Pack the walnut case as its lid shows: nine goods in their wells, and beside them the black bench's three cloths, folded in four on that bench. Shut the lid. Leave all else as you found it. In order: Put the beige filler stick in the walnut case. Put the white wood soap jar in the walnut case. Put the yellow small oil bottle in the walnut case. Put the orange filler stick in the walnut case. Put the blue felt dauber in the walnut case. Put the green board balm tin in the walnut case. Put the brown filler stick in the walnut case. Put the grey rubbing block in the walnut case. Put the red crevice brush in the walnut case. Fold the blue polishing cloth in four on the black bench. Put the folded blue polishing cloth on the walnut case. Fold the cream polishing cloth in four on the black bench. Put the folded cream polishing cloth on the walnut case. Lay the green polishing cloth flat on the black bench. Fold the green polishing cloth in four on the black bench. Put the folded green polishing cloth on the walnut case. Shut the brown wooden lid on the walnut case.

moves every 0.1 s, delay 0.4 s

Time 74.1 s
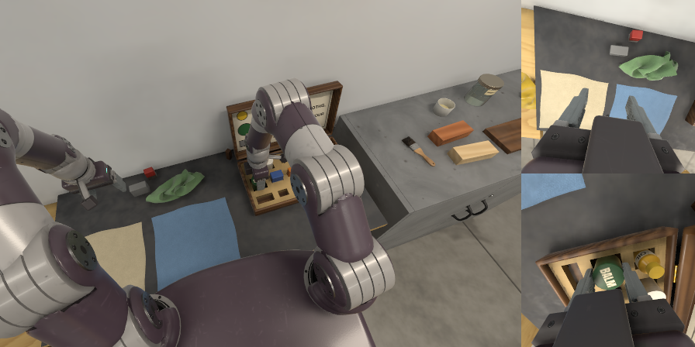C557 R498702367500600500472501596057e511581338 L391659334494599516594500533070e420548288 E486557

R501490499
R501479499 L501500500501500500503
R502473497 L501503506502502502500
R504470495 L501506514503504505495
R507465492 L501510524504507507500
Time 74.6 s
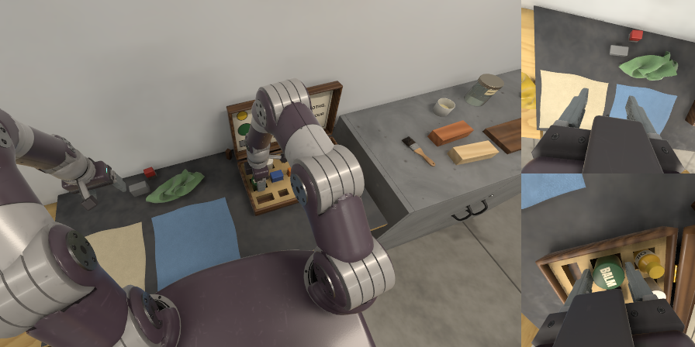C557 R498702367500600500472501596061e511581338 L391659334494599516594500533070e420548288 E486557

R510462488 L503513531506509509495
R513467483500505500500 L507515534508511509500
R515476480500511500500 L512514535509511507495
R516482479499513500500 L515512533509511506500
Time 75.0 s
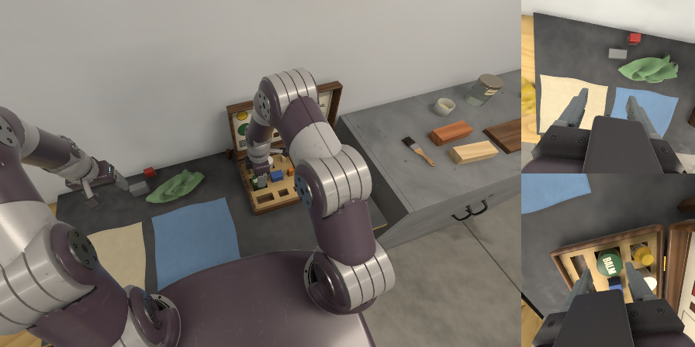C557 R499689366500600500472500596061e514568333 L391661339490598519596504529068e420551292 E486557

R515486481499513500500 L517510530508510504495
R514487481499514500500e505493495 L518509528508510503500e509520506
R514488481499513500500e503493497 L520508524508510502495e513526494
R514488480500512500500e504493497 L522507522508510501500e515530488
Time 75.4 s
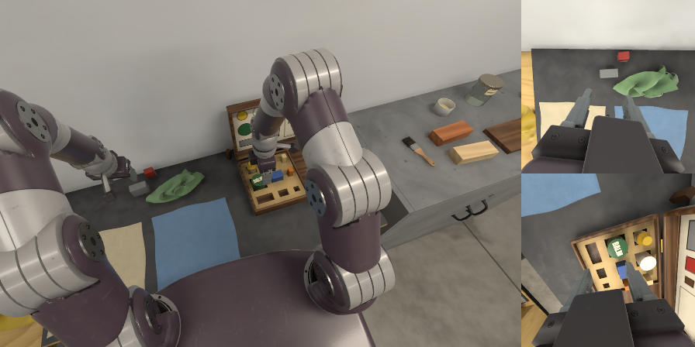C557 R504676359500600501482499598061e518557325 L394668354483593531598513514058e422557300 E486557

R516487478500513500500e503491496 L526507522508510499495e514533486
R519485474500515500500 L534509526509512498500
R521483471500517500500 L541511527510514497496
R521483470499518500500 L544510523510515496500
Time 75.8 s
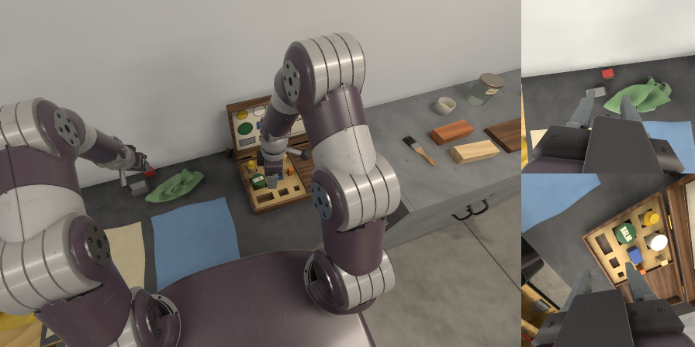C557 R510669352500600500501500600061e522548320 L401671365484589543599517502048e427566300 E486557

R521483471499518500500 L546510519509515495495e513536491
R522483471499518500500 L549510516509514494500
R522483471499518500500 L550510513508514493496e510526499
R521482470499517499500 L550508509507515492500e508519503
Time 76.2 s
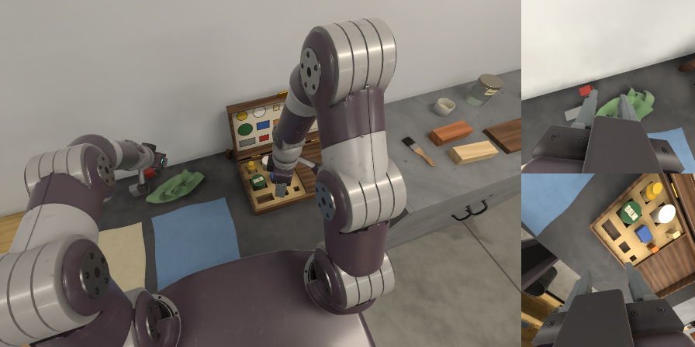C557 R517665342500600501521499598061e526543314 L414677375494584554598515488039e433580296 E486557

R521483471499517499500 L549509505506514491497e507518505
R520484472499517499500 L547509503505513491500e507517506
R517485475499515500500 L542509503504512492500e506514510
R513489481499511500500 L531511506503508495500e505513513
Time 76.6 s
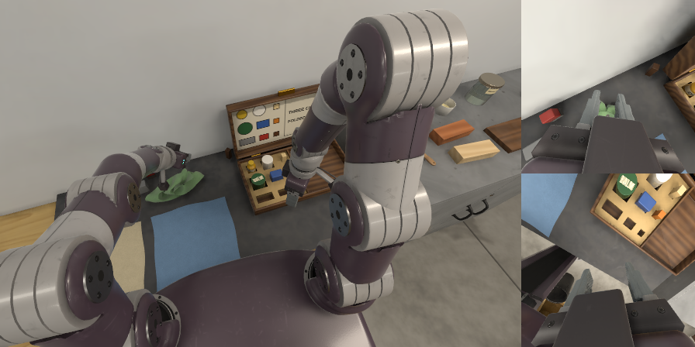C557 R527656329499600501549500587061e534534297 L436682383515576563594509467030e438594295 E486557

R509493488499507499500 L522515510502504497500e505515515
R504496494e501501491 L515517513e505519513
R501498498500501499500e500500497 L511516514501501499503e504520512
Re500500501 L508513513
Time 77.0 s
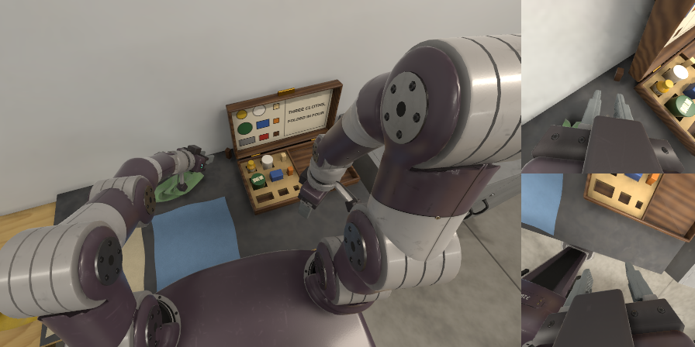C557 R534649319499600501567500575061e537532283 L453686385532570563588502453027e441599298 E486557

L506509508501500500496
L503504503
hold
hold
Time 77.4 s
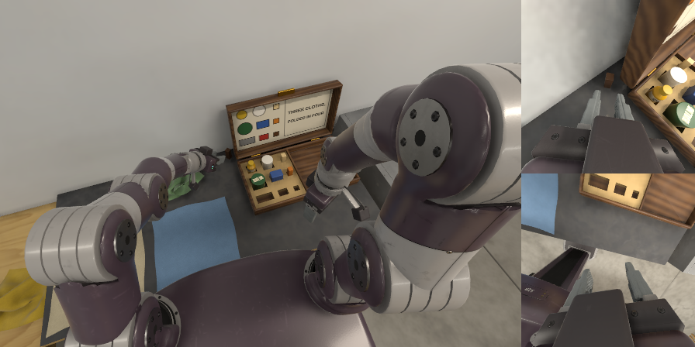C557 R536648316500600500571500570061e538532277 L460693391537569563586500449030e443606304 E486557

hold
hold
hold
hold
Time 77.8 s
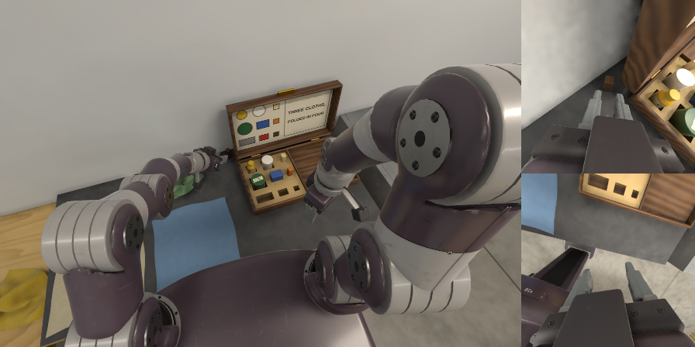C557 R536648316500600500571500570061e538532277 L462696393537568563586501449026e444610305 E486557

hold
hold
L499499499
L498499499
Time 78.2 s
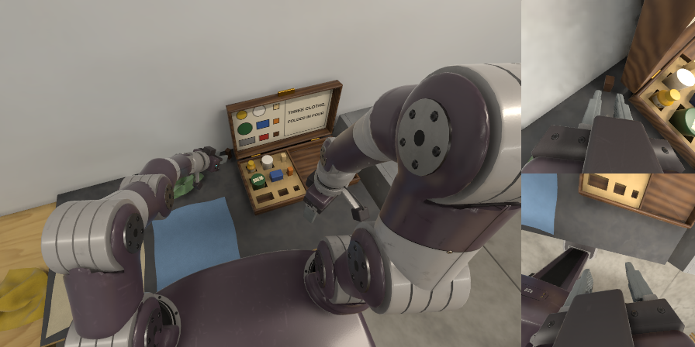C557 R536648316500600500571500570061e538532277 L462696393537568563586501449026e444610305 E486557

hold
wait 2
L503501504
L506504509
L507504512
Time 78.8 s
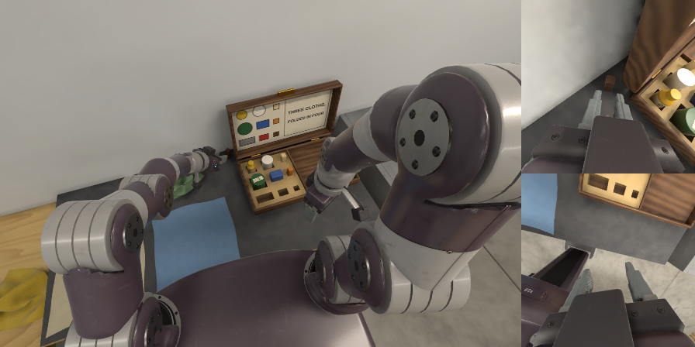C557 R536648316500600500571500570061e538532277 L462696393537568563586500449026e443610305 E486557

L507504511
L507504510
L506503509
L504502506
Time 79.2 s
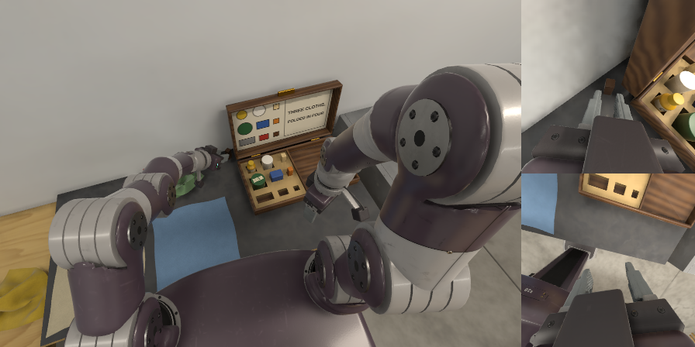C557 R536648316500600500571500570061e538532277 L463697396537568563586500449026e444611307 E486557

L502501504
L501499502
hold
hold
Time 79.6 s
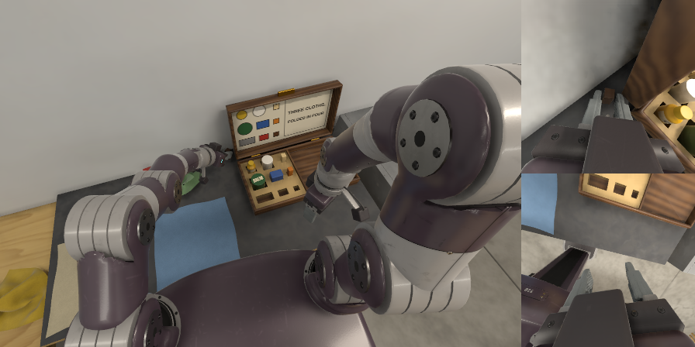C557 R536648316500600500571500570061e538532277 L466699401537568563586500449026e446615311 E486557

hold
L500499499500500499495
hold
L500499499500500500495
hold
L500499499500500500495
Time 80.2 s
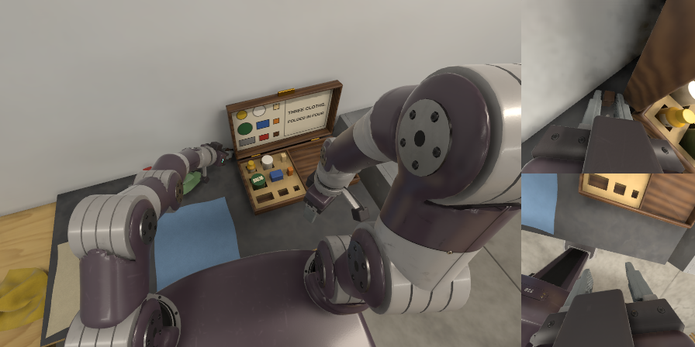C557 R536648316500600500571500570061e538532277 L466700402537568563586500449026e446616312 E486557

hold
hold
hold
L497494495
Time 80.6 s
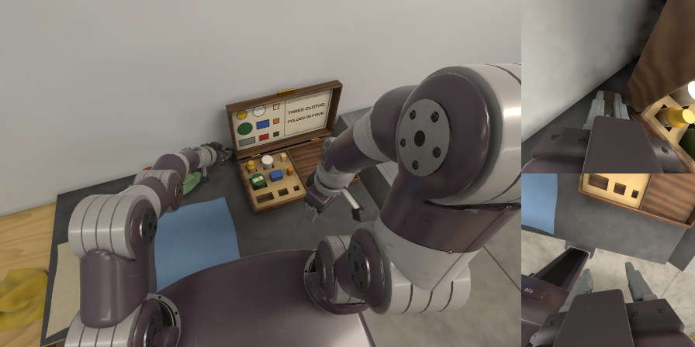C557 R536648316500600500571500570061e538532277 L466700402537568563586500449017e446616312 E486557

L494488490
L493485487
L493484487500500500500
L492481484
L493477481
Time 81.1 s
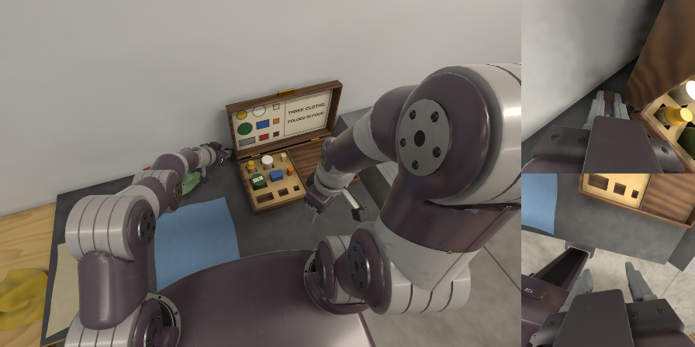C557 R536648316500600500571500570061e538532277 L466698400537568563586500449017e446615311 E486557

L498476476500503500500
L506477473500506500500
Re500501500 L517480469499511500500e502470490
Re500500499 L527482466499516500500e504468496
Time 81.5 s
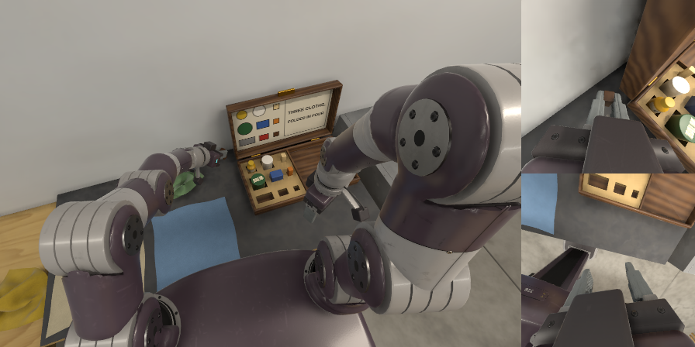C557 R536648316500600500571500570061e538532277 L462689393537568564586500450017e444605304 E486557

Re500500498 L532483466499518500500e506473495
Re500501497 L536485467499517500500e508477495
L541488471500516499500e512484496
Re500499500 L544491476500515499500e514490498
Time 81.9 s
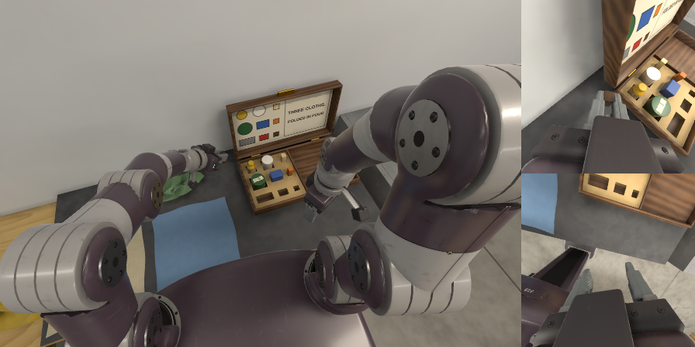C557 R536648316500600500571500570061e538532277 L467682383543568559580501440017e444596299 E486557

L546495482499513499500
L548498487499511500500
L549500490500510500500
L549500491500510499500
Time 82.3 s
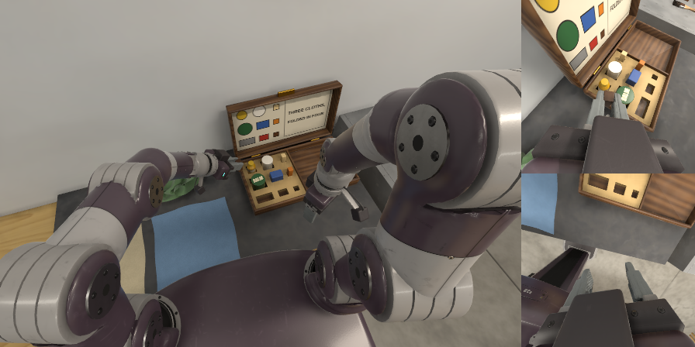C557 R536648316500600500571500570061e538533277 L485676369557568546562501421017e449586296 E486557

L549499491500510499500
L549500491500510500500
L548501491500510500500
L546504491500510499500
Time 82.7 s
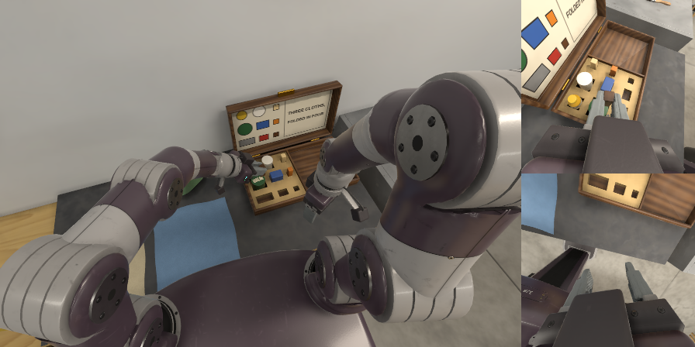C557 R536648316500600500571500570061e538533277 L503676365563569537551500414017e456586297 E486557

L537513494501507499500
L525522496500504499500
L512524498
L504523498
